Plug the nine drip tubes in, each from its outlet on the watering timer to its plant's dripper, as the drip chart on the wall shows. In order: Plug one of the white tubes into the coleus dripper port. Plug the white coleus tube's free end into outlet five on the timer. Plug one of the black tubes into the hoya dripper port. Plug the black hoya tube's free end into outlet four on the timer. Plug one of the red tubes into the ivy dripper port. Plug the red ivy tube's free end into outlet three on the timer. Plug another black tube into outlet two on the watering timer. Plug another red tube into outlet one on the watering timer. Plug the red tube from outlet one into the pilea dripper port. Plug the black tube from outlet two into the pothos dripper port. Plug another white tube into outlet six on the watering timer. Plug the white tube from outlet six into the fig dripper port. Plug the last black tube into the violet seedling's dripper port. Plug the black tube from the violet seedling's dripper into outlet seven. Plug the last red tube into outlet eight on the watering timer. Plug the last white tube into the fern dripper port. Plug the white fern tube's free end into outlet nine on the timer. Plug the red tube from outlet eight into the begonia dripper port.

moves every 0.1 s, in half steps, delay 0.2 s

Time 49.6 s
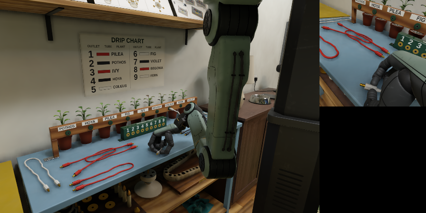C517 R501623464481591464412500547000t523541628i526567630m508552579r486550571e547587390

R497468524500514500500t501514493i501488493m500501497r500501497
R497474543502526499500t500509496i500492496m500501498r500501497
R494484554502534499500t500508497i499493497m500502499
R494492559502536499500t501509496i500492496r500501499
R494494554502536499500t502511495i502490495
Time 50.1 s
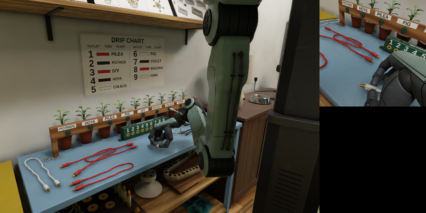C517 R500616471477592468419500559000t523541628i526567630m508553575r486551567e546587392

R495494550502538499500t502514494i503487493
R495492544502538499500t502516493i503485492r500500501
R495492537502538499500t502518491i502484490
R496492533504538499500t502520489i501482489
R497490528502538499500
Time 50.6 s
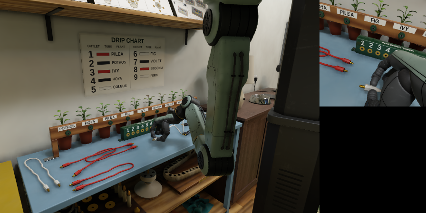C517 R497614486467592479448501586000t522541629i525567630m508554575r486552567e546587393

R498488526502538499500
R499490523501536497500
R499488521501536497500
R498488520502538499500
R497488518502538499500
